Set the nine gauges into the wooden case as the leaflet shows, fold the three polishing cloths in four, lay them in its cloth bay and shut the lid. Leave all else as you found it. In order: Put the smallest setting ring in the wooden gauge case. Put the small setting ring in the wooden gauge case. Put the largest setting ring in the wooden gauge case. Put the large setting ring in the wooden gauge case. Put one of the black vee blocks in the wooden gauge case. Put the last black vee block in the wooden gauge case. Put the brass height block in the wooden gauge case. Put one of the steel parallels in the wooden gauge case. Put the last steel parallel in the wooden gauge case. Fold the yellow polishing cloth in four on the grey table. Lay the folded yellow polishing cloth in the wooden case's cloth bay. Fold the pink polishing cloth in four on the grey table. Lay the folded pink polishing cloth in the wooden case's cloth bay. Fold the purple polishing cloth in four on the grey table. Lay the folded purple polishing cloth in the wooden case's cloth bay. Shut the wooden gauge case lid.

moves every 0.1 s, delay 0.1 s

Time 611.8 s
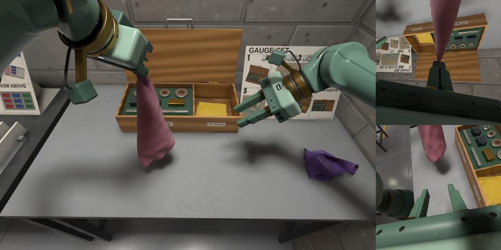C550 R529589325426567501501500600040e620563272 L476555329525582552412497547002e402551298 E500550

R494508498500500506500 L501499495495519502500
R494508498501500506500 L502499495495519502500e502511499
R494508498500500507500 L501500495495518502500e503510500
R494508498500500507500 L500500495496518503500
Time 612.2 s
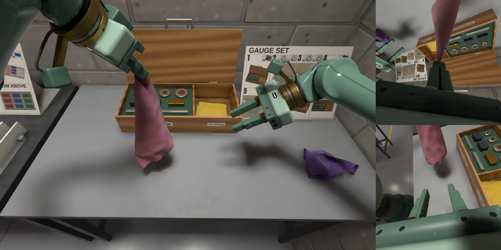C550 R527592324420560501501500600040e619567270 L477555327535586537428499569002e403555297 E500550

R494508498500501506500 L500499495497519504500
R494507498500501506500 L500499496498519505500
R494507498500500506500 L499499496498518505500
R494508498500500506500 L499499496499518505500e500492501
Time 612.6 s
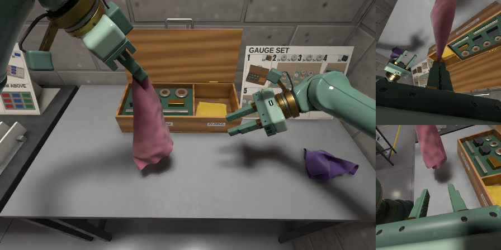C550 R524595323415553501501500600040e619571268 L476555325537590525449498586002e404554298 E500550

R494508498501500506500 L499499495499519505500e498489501
R494508497501500507500 L498499495498519505500e498486501
R495508497500500507500 L498500496498519505500e499487501
R495508498500500506500 L498499496498519505500e499487501
